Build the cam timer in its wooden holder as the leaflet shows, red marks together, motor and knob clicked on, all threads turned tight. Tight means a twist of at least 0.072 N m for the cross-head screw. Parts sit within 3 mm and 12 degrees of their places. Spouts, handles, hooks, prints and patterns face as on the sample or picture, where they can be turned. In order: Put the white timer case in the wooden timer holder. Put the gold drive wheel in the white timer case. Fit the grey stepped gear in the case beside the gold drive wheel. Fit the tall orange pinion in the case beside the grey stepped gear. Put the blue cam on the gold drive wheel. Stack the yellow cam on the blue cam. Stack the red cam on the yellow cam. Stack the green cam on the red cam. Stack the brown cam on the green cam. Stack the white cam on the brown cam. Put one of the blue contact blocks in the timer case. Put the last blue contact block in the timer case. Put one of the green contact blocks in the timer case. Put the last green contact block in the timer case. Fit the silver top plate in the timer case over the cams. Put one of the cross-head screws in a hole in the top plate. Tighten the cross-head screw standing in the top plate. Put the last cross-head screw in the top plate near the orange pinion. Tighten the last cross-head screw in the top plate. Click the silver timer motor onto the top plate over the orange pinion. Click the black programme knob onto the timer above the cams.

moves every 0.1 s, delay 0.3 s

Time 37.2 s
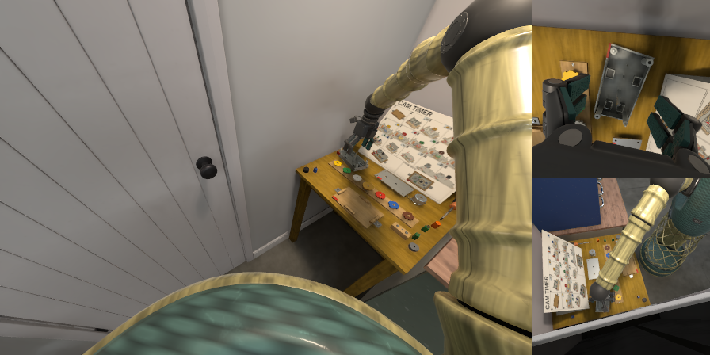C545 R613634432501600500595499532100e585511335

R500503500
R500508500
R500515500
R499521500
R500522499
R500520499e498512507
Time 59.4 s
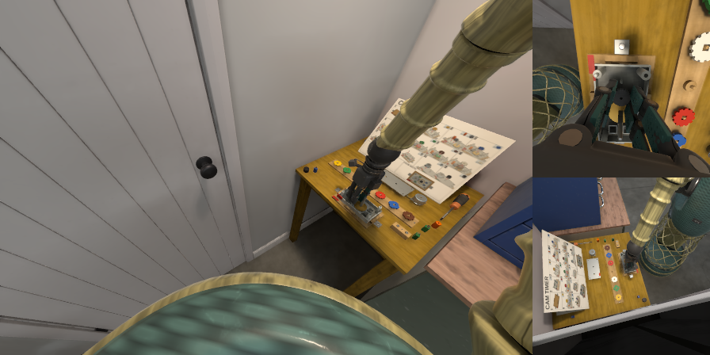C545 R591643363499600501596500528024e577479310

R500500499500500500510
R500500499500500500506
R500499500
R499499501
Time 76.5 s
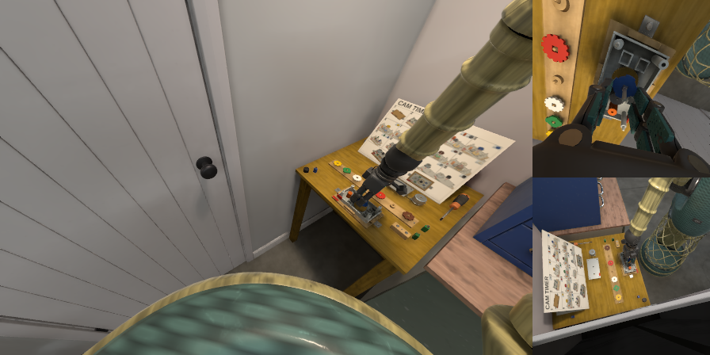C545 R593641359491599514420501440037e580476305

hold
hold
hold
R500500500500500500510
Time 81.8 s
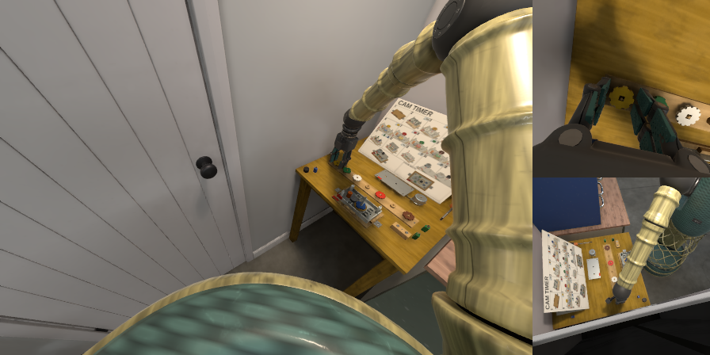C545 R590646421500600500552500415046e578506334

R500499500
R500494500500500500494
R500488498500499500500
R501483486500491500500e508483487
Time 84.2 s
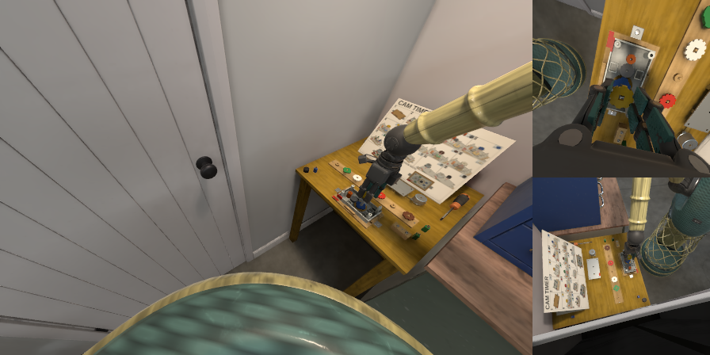C545 R595629356500600500585500552036e615477284

R499500501
hold
hold
hold
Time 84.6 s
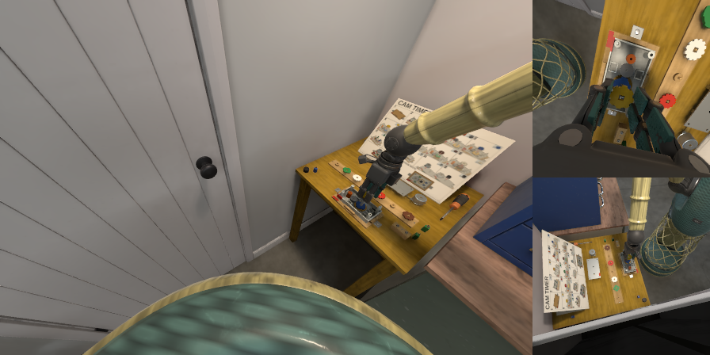C545 R595629356500600500586500552036e615477284

hold
hold
R500500499
hold
hold
R501500500
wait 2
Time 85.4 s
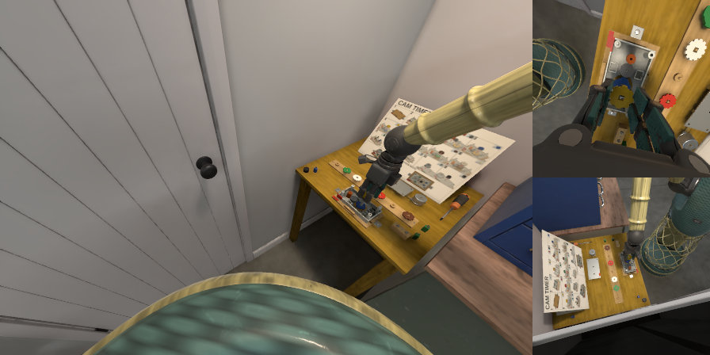C545 R595629356500600500586500552036e615477284

R500504500
R500509499
R501515500
R501518500
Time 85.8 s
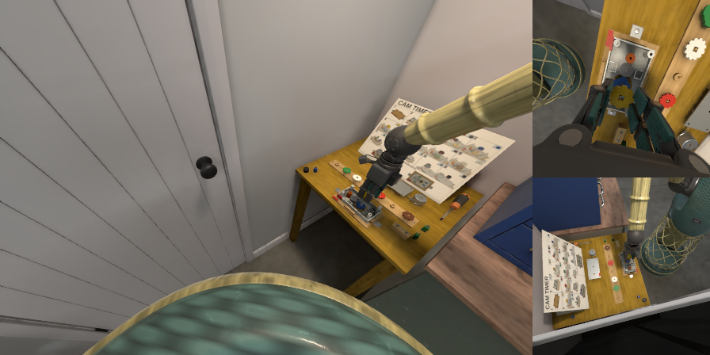C545 R596630356500600500586500552036e615477285

R500516500
R499513499
R499512500
R500514500
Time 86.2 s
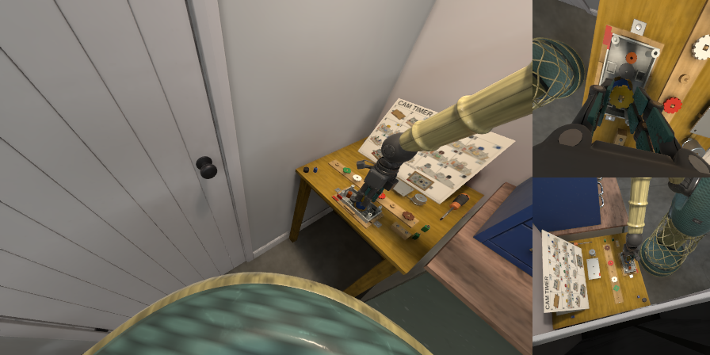C545 R596638356500600500586500552036e614480290

R500512500
R500508500
hold
hold
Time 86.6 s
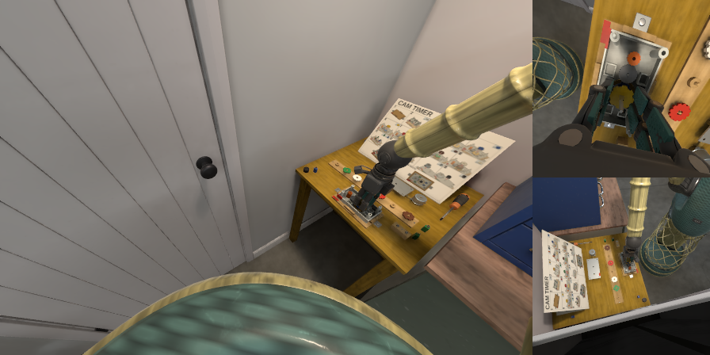C545 R596643356500600500586500552036e613483295

hold
R500500500500500500510
R500500500500500500505
hold
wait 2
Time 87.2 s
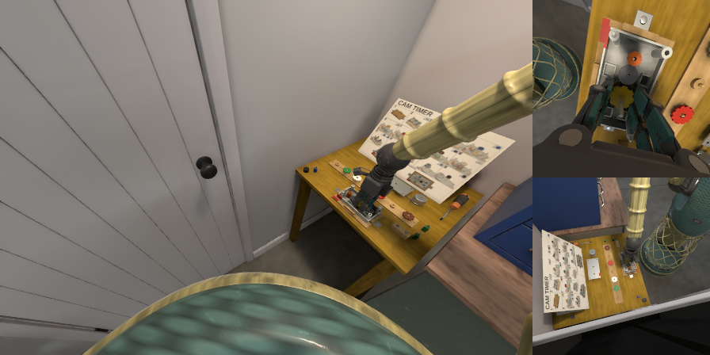C545 R596644356500600500586500552036e613483296

hold
hold
hold
R499497500
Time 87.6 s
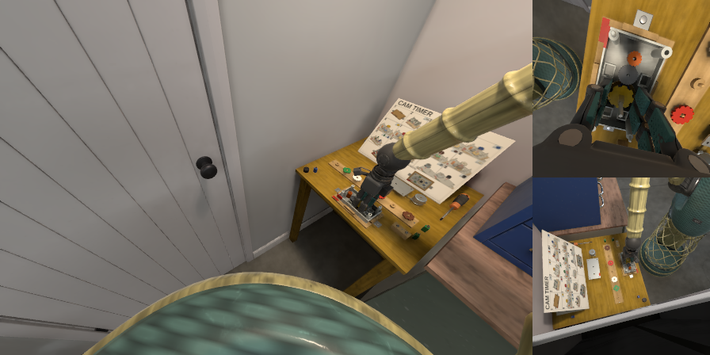C545 R596644356500600500586500552041e613483296

R499492500
R499482500
R500471500e506488477
R505466503e511488472
R515466508e516493473
R527479515500500500506e521503483
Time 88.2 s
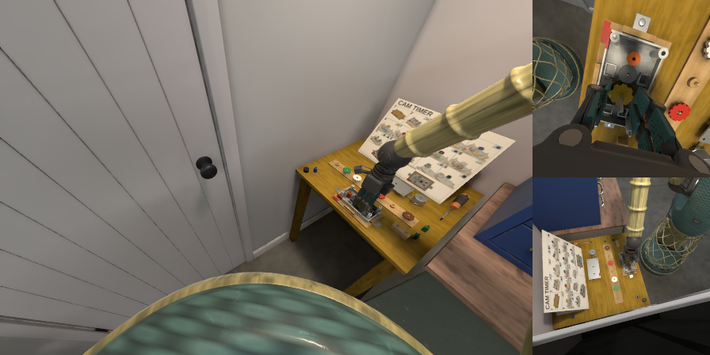C545 R596638356500600500586500552041e614480290

R537498521e523515498
R541515523e523523510
R539522522e521525514
R531524517e516523516
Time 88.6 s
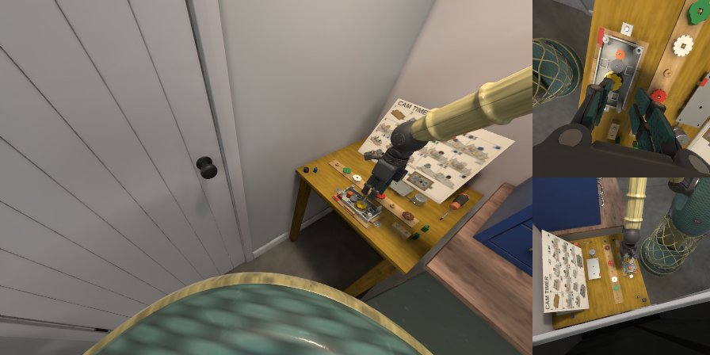C545 R604627361500600501586499552047e623481283

R522526512e511521517
R513524508e505516516
R505519504500499499500e501511512
R501511500
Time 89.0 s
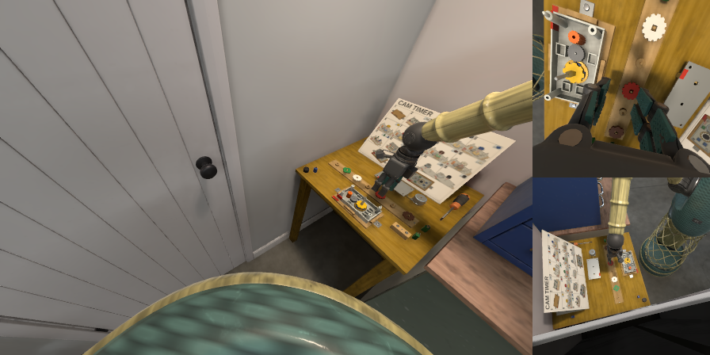C545 R619636369500600500586500552047e630491289

hold
hold
R498500501
R498500501
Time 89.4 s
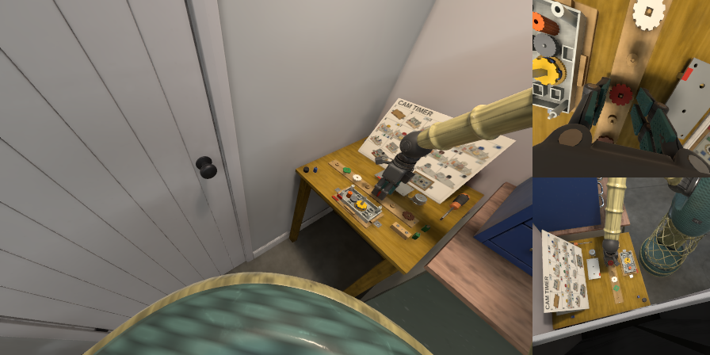C545 R622643370501600500585500552047e631494292

hold
hold
R500502500
R500505500
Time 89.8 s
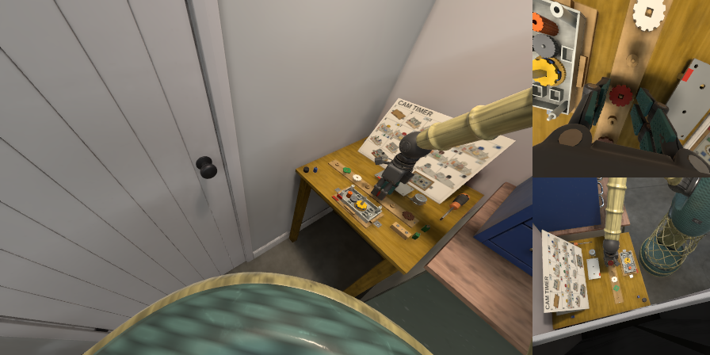C545 R622643370501600500585500552047e631494292

R500507500
R500506500
R500503500
hold
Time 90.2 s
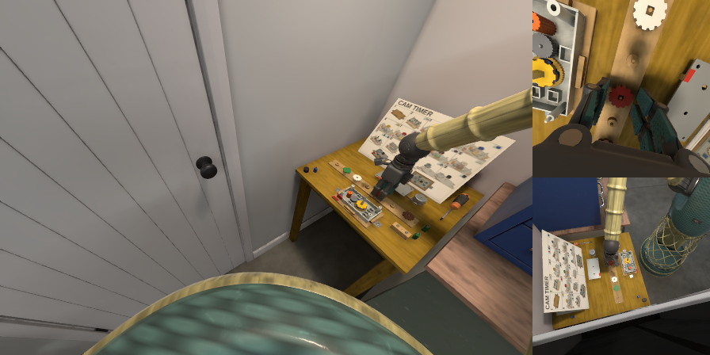C545 R622645370501600500585500552047e631495293

R499499500501500500485
hold
hold
R500500500
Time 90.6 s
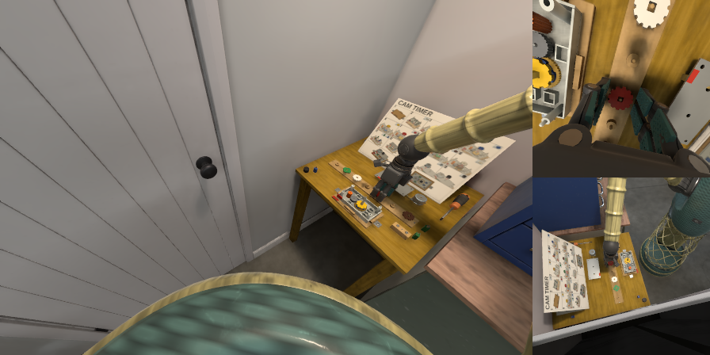C545 R622646370501600500585499552046e631496294

R500499500
R500495500500500500494
R499488499
R496478498
R492469495
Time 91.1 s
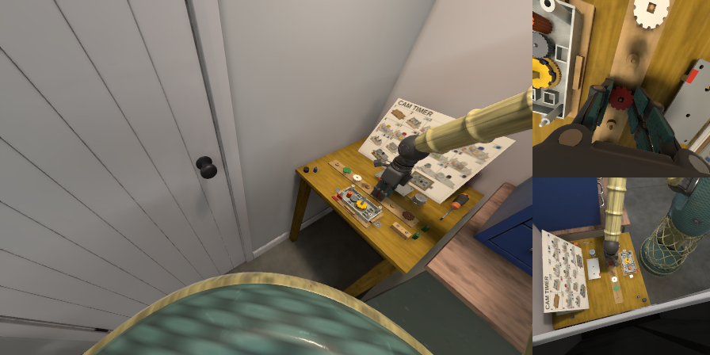C545 R622645370501600501585499552036e631495293

R481466489
R469469483499501500500
R461477479e481476486
R459485477e481479489
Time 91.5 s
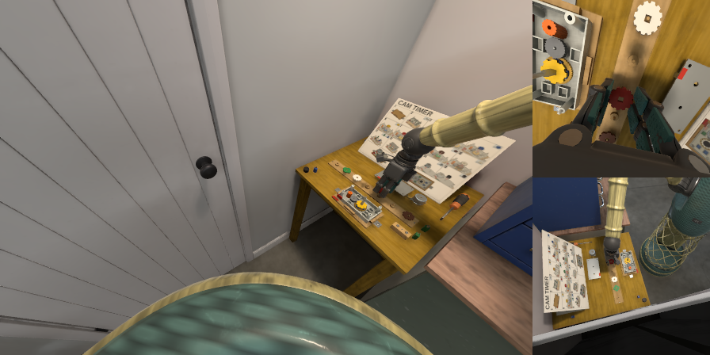C545 R619635369501600501585499552036e628487286

R463494479e481484495
R469499483e483489500
R480505489e490495504
R491508495
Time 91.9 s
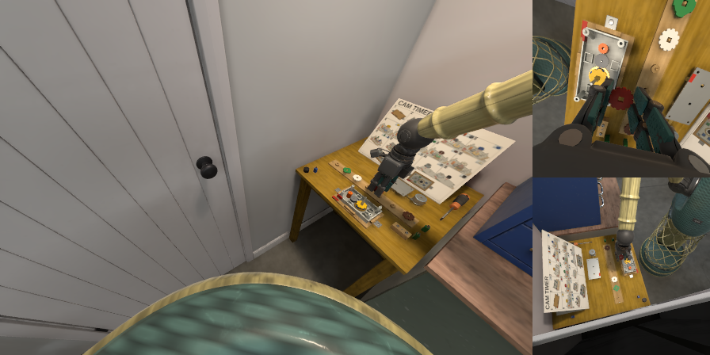C545 R603626360501600501586499552036e619478282

R498507499
R499503500
hold
R499499500
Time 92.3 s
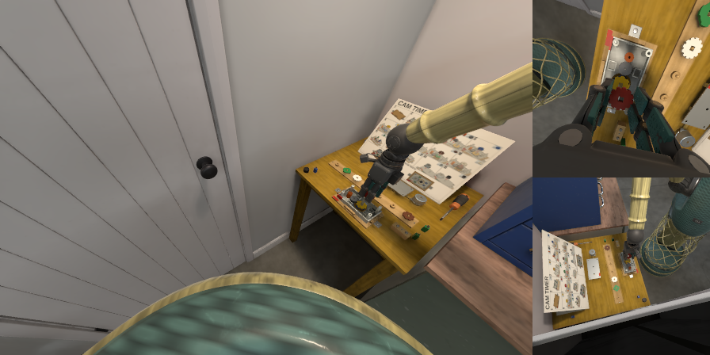C545 R596629356501600500586500552036e615477284

hold
hold
hold
hold
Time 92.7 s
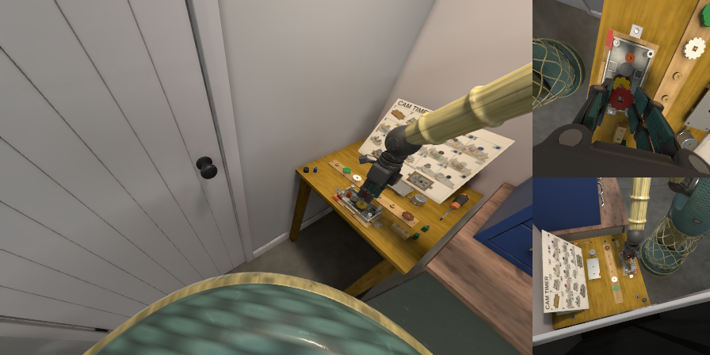C545 R596629356501600500586500552036e616477284

R499504501
R498509501
R499515501501499500500
R499518501
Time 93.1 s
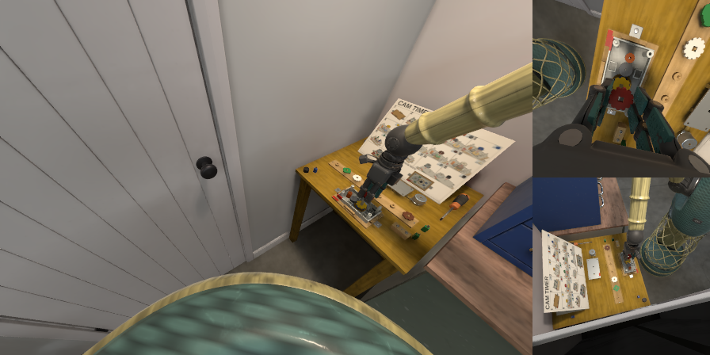C545 R596630356500600500586500552036e615477285

R500516500
R500513500
R500511500
R500511499
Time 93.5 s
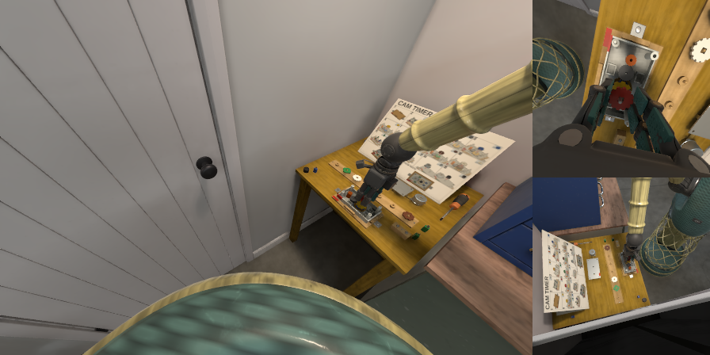C545 R595637356500600501585499552036e614480290

R500510500
R500508500
hold
hold
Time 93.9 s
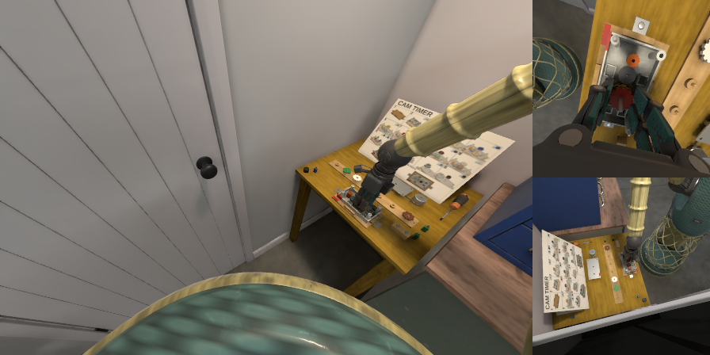C545 R595642356500600501585499552036e613482294

R500500500
hold
R500500500500500499510
R500500500500500499505
hold
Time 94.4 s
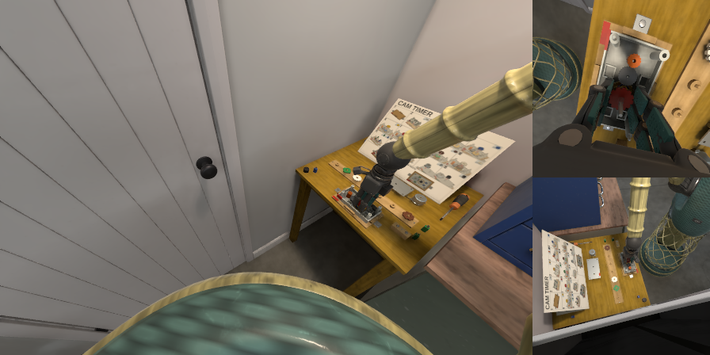C545 R595643356500600501585499552036e613483295

hold
R500499500
R499494501
R499488500
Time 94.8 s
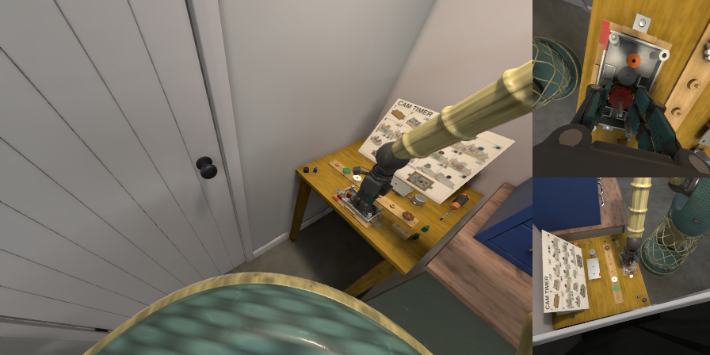C545 R595643356501600501585499552041e612482296

R499478500e508492481
R500469503e510490475
R501470516e508495484
R501478532e505503500
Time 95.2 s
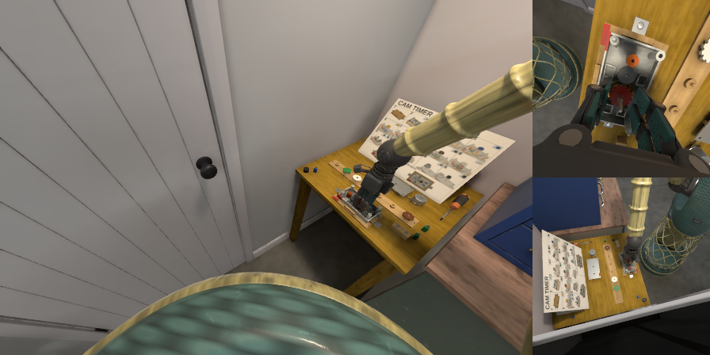C545 R595637356501600501585498552041e613480291

R502489545e504513516
R504498551499500500506e502519526
R504503551
R503504551
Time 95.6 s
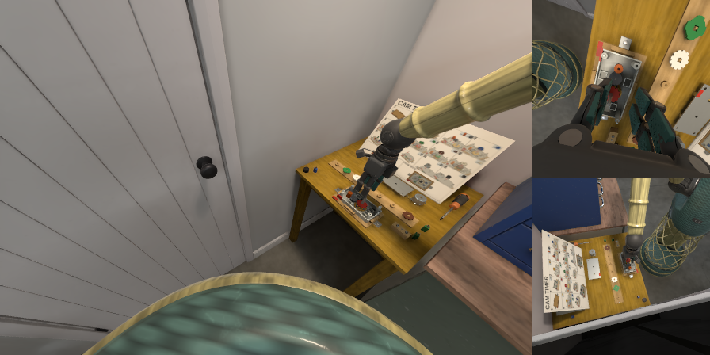C545 R596627369501600501585499552041e616481290

R502506549
R502509546
R501513542
R501517537
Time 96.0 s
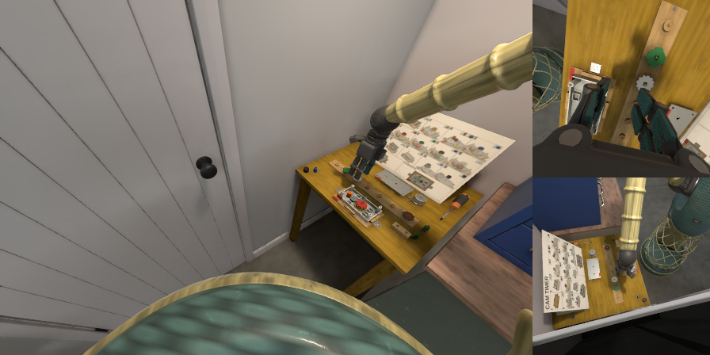C545 R598629390501600499585499552047e615491303

R501521527501500500500
R500524518e501522518
R500521509e502516512
R500514503
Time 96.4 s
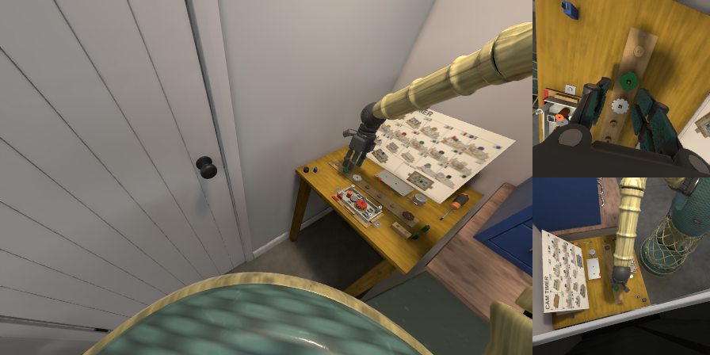C545 R598637407501600499585500552047e613501315

R500506500
hold
R499500500
hold
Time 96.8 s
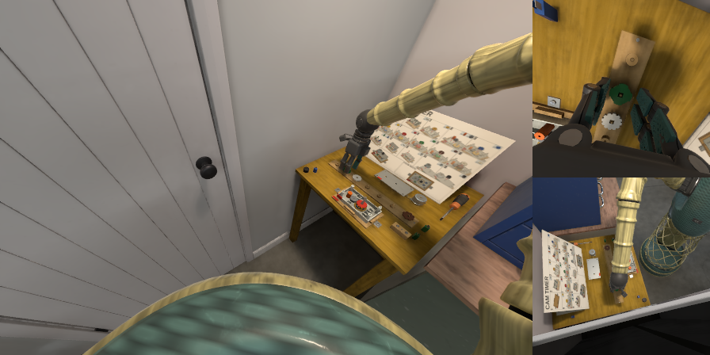C545 R598643409501600500585499552047e613506319

R500500499
hold
hold
hold
